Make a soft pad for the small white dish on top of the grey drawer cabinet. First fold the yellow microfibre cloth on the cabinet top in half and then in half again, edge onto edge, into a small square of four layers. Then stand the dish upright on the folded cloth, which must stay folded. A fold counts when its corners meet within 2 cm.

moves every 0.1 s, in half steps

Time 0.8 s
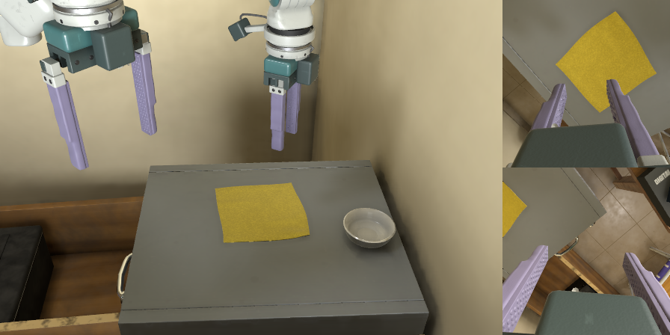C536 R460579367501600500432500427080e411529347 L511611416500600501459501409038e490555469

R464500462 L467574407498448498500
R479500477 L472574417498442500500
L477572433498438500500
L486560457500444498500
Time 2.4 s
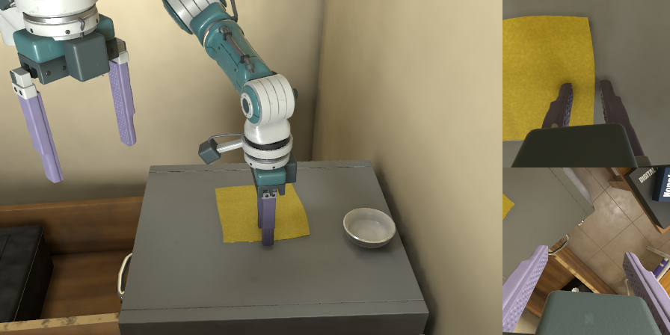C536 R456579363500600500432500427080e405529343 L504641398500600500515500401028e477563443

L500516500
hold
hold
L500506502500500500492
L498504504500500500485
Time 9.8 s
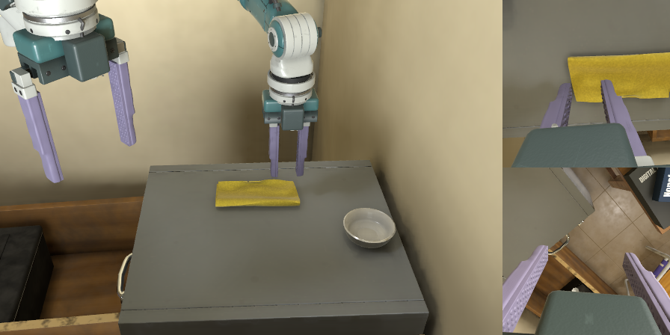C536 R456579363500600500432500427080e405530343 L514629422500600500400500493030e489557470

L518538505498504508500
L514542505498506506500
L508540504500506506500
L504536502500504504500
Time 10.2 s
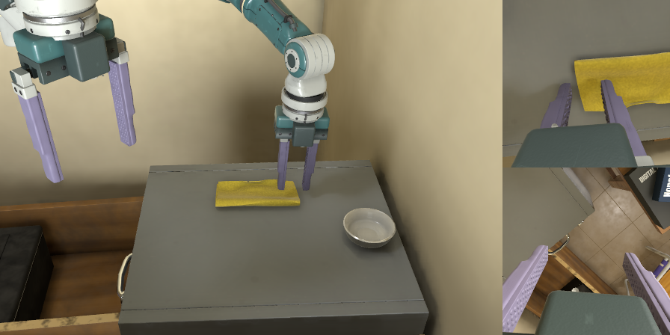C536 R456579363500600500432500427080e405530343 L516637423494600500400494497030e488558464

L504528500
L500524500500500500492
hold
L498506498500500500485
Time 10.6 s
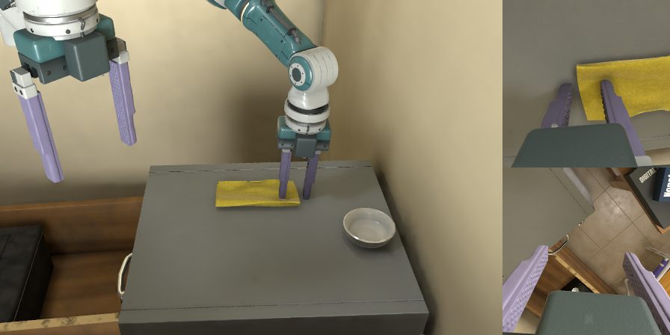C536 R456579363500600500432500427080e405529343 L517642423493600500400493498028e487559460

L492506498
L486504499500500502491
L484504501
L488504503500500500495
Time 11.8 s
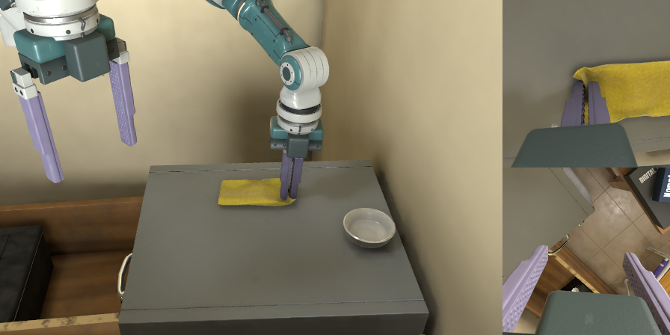C536 R456579363500600500432500427080e405530343 L514641422495600500400495498003e486560464

L488474503501500482500
L484464503501500480500
L476458499501500472500
L464456500502500462500
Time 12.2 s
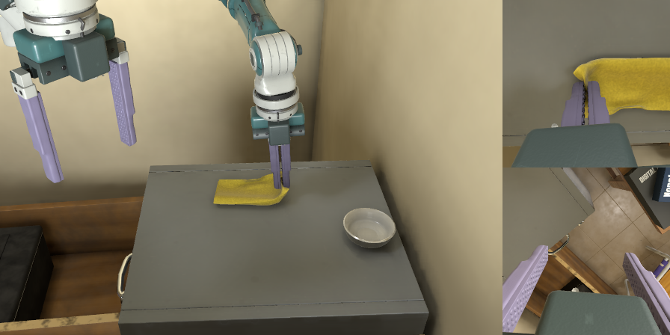C536 R456579363500600500432500427080e405530343 L511634423512599500401512498003e486559473

L450462500502500458500
L446470499500500460500
L464484498501498474500
hold
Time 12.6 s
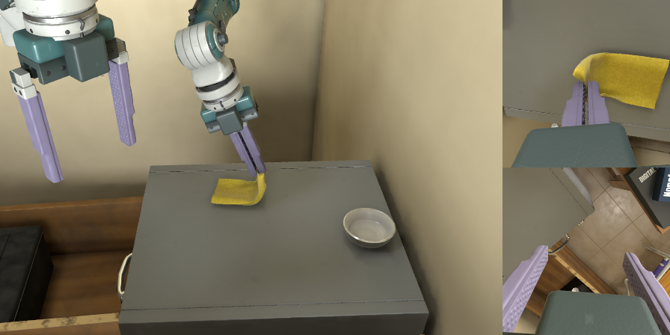C536 R456579363500600500432500427080e405530343 L501628423537593501407537498003e483562477

hold
L502500500
hold
L486504503500504490500
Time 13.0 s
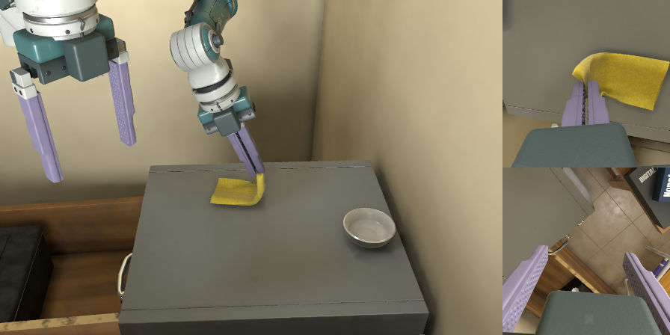C536 R456579363500600500432500427080e405530343 L501628422537593501407537498003e483563476

L460508510499512474500
L439516513498516464500
L436524511498516464500e460532500
L446528509499512472500
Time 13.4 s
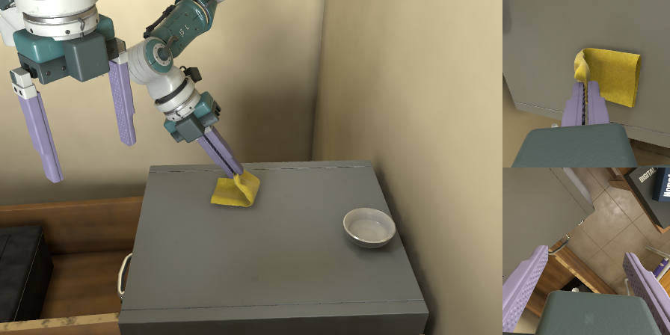C536 R456579363500600500432500427080e405529343 L491631425556583496417556506003e476568478

L460528506499508480500
L472526505499506488500
L484522503
L494514502500500498514
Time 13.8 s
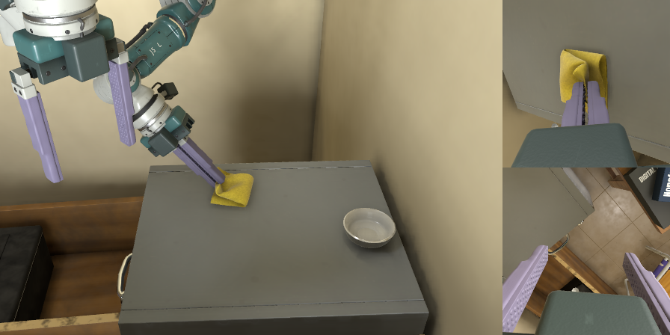C536 R456579363500600500432500427080e405529343 L485636426564577493424564509003e470572477

L498506502500500500513
L498502500
hold
hold
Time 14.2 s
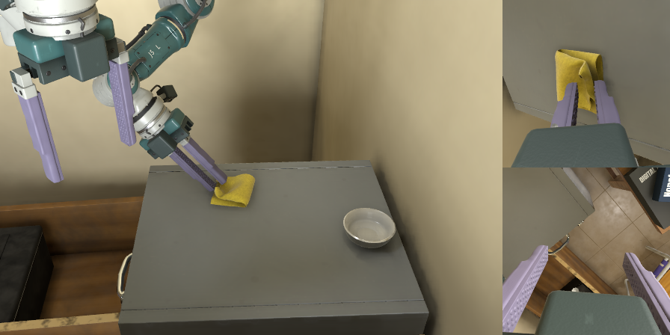C536 R456579363500600500432500427080e405529343 L484637426564576493424564509017e470572476

hold
hold
hold
L494492500500500508500
L490482502503502518540
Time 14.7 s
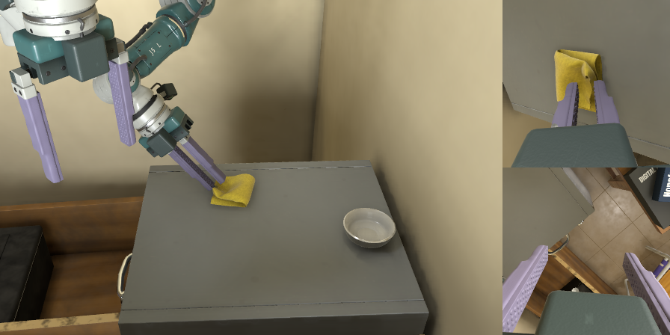C536 R456579363500600500432500427080e405529343 L483636426561579493422561509016e470572477

L492468504506504532540
L498460508506506544540
L514456507506506550540
L530458509507508552533
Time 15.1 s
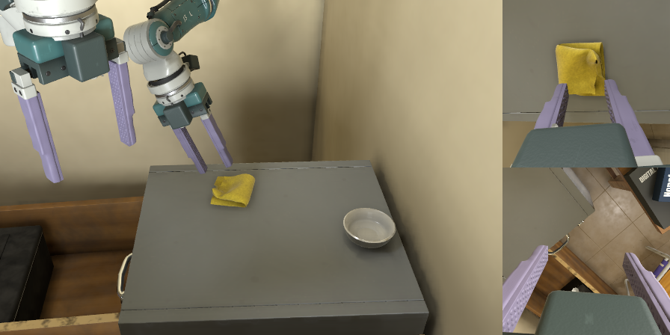C536 R456579363500600500432500427080e405529343 L484628427534594495407534515042e479564482

L542464506506506546500
L544472506504504536500
L526484503501502522500
L510494502
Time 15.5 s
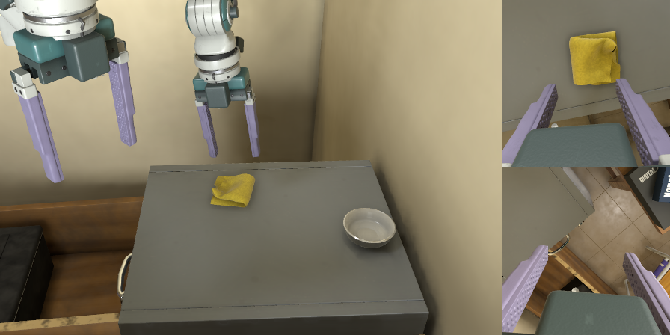C536 R456579363500600500432500427080e405529343 L492623428513599496403513519062e487554485

hold
hold
hold
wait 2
L521500485500502498468
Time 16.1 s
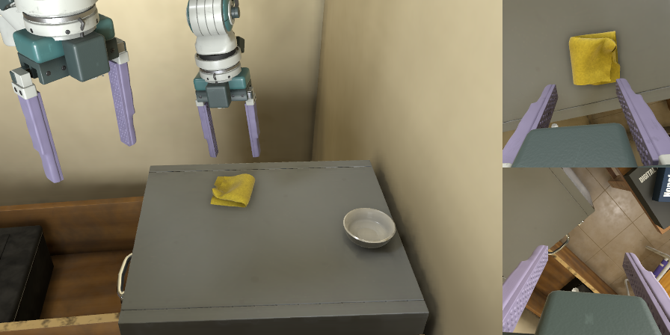C536 R456579363500600500432500427080e405529343 L492623428513599496403513519062e487554485

L547498470500504494500
L574496450498506490500
L589498442497506488500
L599500435495508484500
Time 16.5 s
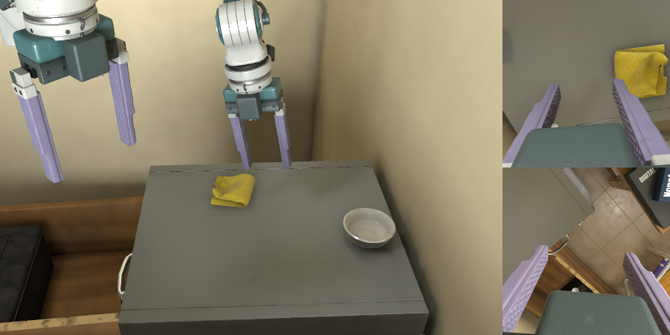C536 R456579363500600500432500427080e405529343 L508623418519598495404519522050e489555477

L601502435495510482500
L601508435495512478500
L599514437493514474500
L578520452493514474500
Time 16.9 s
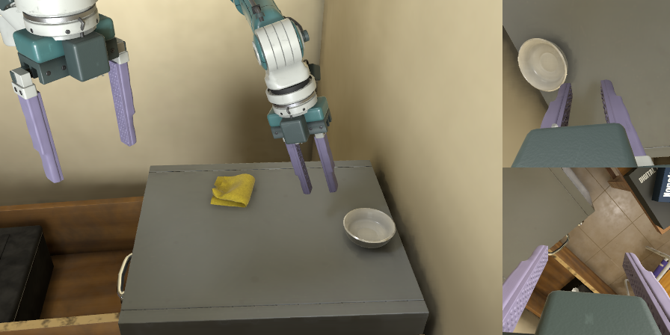C536 R456579363500600500432500427080e405529343 L528625405532594488411534530030e490556463

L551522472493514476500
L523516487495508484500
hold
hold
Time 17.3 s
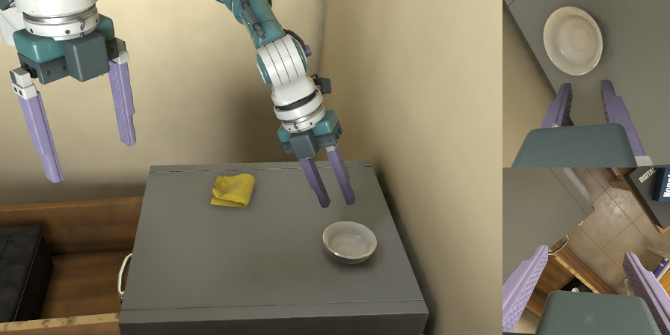C536 R456579363500600500432500427080e405529343 L532628402539591485415542533030e488557460

hold
hold
hold
L492496492
L481494483
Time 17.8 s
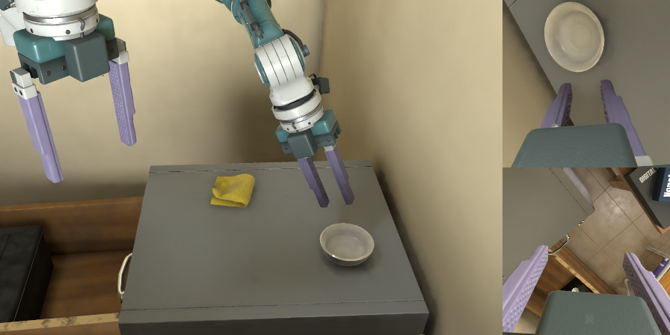C536 R456579363500600500432500427080e405529343 L531627401539591485415542533030e488557460

L468492469
L460492464
L462500464
L471512471
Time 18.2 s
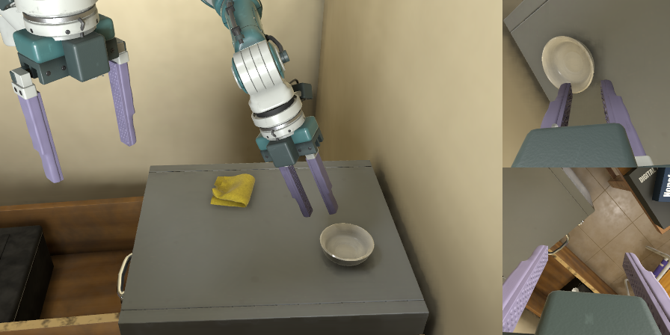C536 R456579363500600500432500427080e405529343 L524627394540591485416542533030e487558456

L489526483
L506534490
L516540493
L518540493
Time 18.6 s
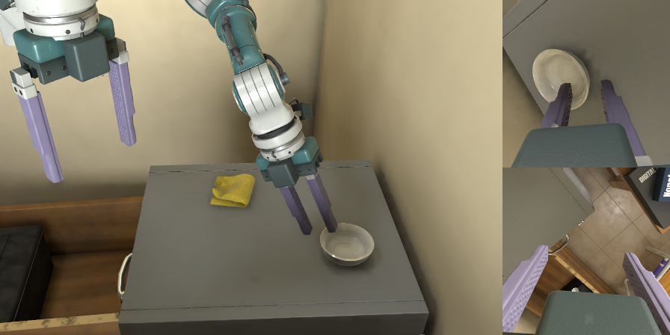C536 R456579363500600500432500427080e405529343 L525634392539591485415542533030e484560451

L514532493
L510520496
hold
hold
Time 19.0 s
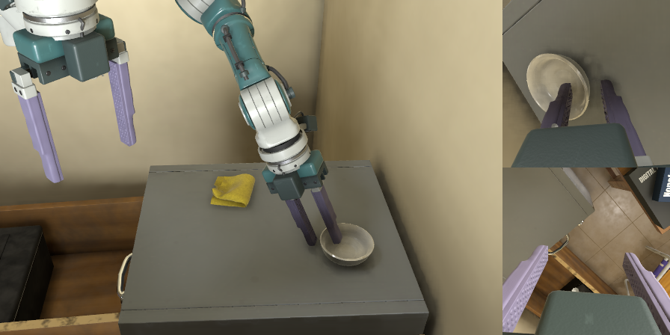C536 R456579363500600500432500427080e405529343 L527638391539591485415542533030e481560446

L500500500
L500500500500500500470
hold
L500500500
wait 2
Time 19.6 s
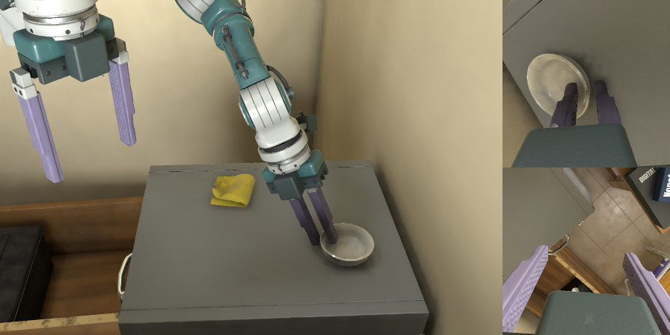C536 R456579363500600500432500427080e405529343 L527638391539591485415542533013e481560446

hold
hold
hold
L500498500
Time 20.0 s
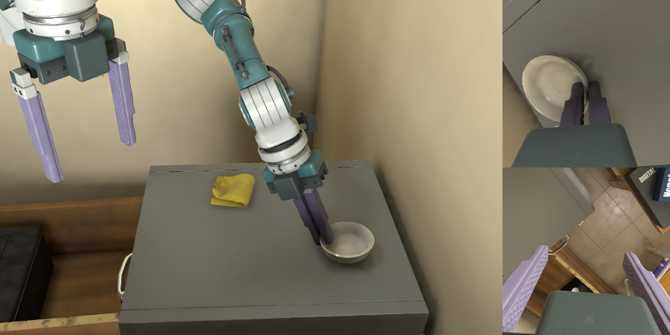C536 R456579363500600500432500427080e405529343 L527638392539591485415542533005e481560446

L498488500500500502500
L494474504502500504500
L479462519504500508500
L461456532504500510500e527490559
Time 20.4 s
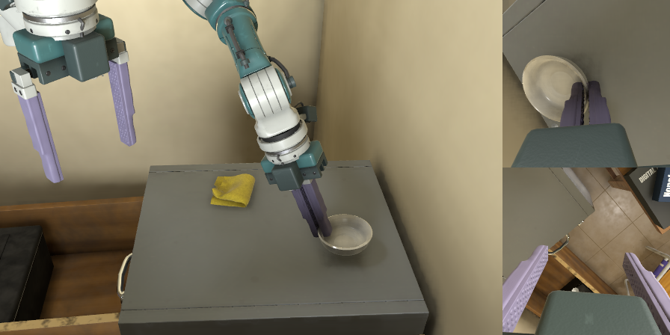C536 R456579362500600500432500427080e405529343 L525633393537592486414539533004e484559450

L450464542502500510500
L450476542502500508500
L467488528
L488496511502500502500
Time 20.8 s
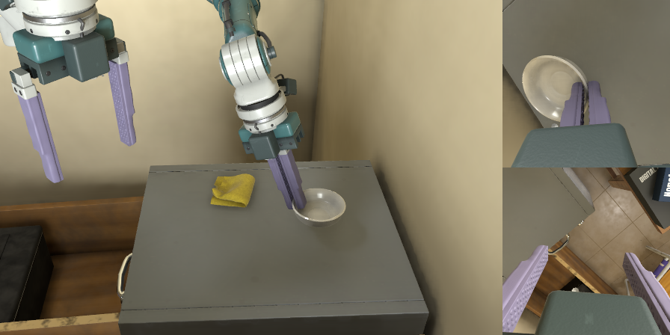C536 R456579363500600500432500427080e405530343 L516628400532594487413535534004e487559462

hold
L500500500
hold
L492500508
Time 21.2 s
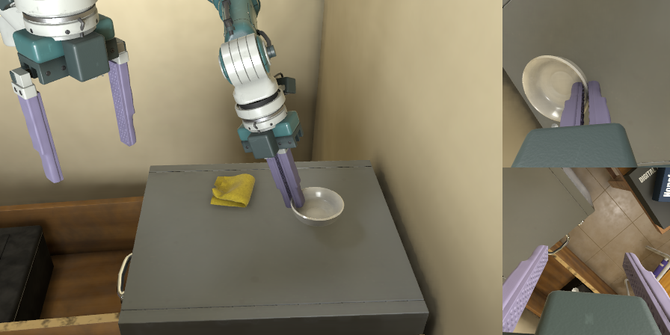C536 R456579363500600500432500427080e405529343 L516628401532594488412534534004e487559462

L477498523
L458498540
L445498555
L437498561
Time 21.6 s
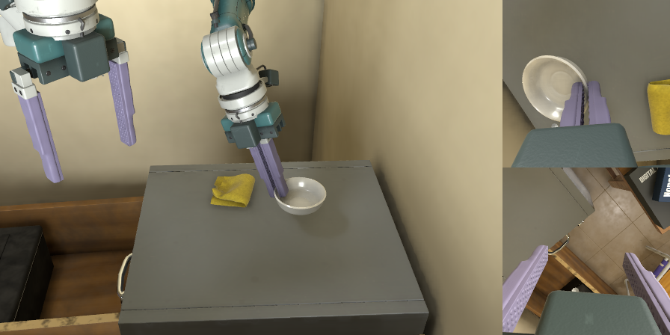C536 R456579363500600500432500427080e405529343 L508627408532594487413535534004e487559470

L435498563
L433502563
L433504561
L431512557
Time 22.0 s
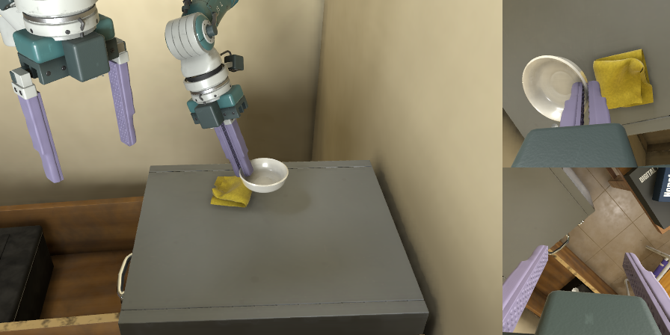C536 R456579363500600500432500427080e405530343 L494627421532594487413535534004e484559482

L432522551
L444532537
L467536520
L484532507
